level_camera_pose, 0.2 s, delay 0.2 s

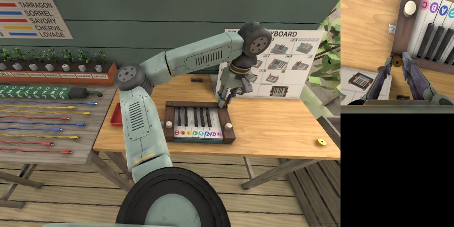R 229 411 395, 0 100 0, -98 0 -18, 25. Base. Camera 496, 0 78 62, 100 0 0
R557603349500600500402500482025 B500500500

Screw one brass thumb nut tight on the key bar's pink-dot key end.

R557603349500600500417500556000
